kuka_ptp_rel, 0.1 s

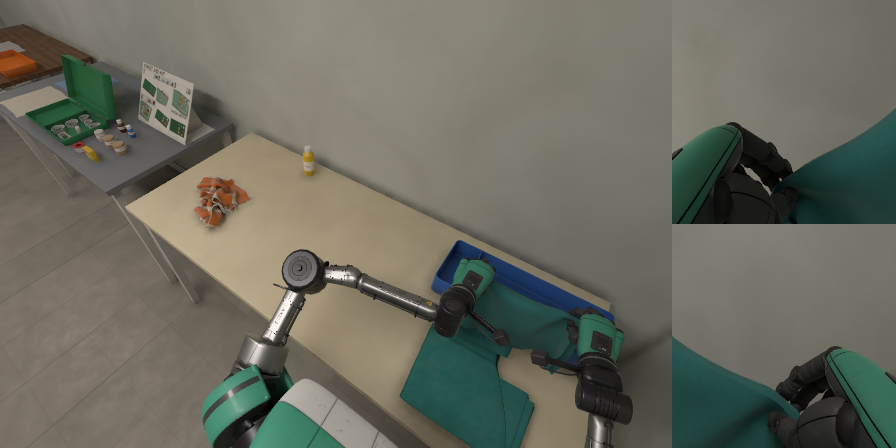R joints 115 26 -66 66 67 -40 15, 806 -52 1062, 55 30 -78, 69 36 63, 0, tips 19 46 121, 23 62 126, 3 60 126, -13 53 122, -28 55 109. L joints 142 33 -101 95 41 -81 84, 718 143 1061, 59 21 -78, -73 -27 -63, 0, tips 18 -47 120, 22 -61 126, 5 -59 125, -12 -54 122, -28 -55 110. Torso joints 89. Base. Camera 159 -49 1761, 36 57 -74, 85 -52 1

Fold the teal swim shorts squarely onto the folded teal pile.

R: PTP_REL {A1 -0.58, A2 0.85, A3 -0.08, A4 1.43, A5 -0.77, A6 0.40, A7 1.04}
R: GRIP(0.0)
L: PTP_REL {A1 0.74, A2 -0.04, A3 -1.33, A4 0.88, A5 0.01, A6 0.07, A7 1.21}
